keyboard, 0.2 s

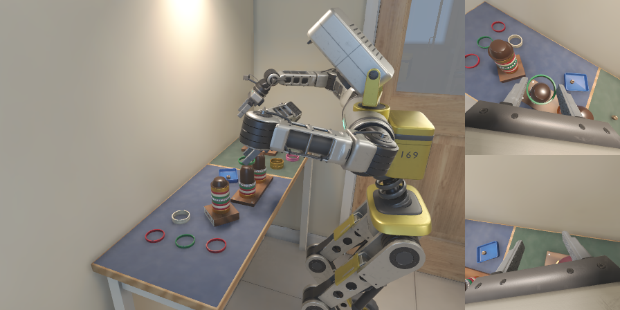R 24 445 1464, -67 74 4, 5 -1 100, 76. L 35 475 1031, -67 74 5, 8 0 100, 58. Base. Camera 640, -1 41 91, 100 3 0

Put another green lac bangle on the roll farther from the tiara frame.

L> d1 f2 w3 x3
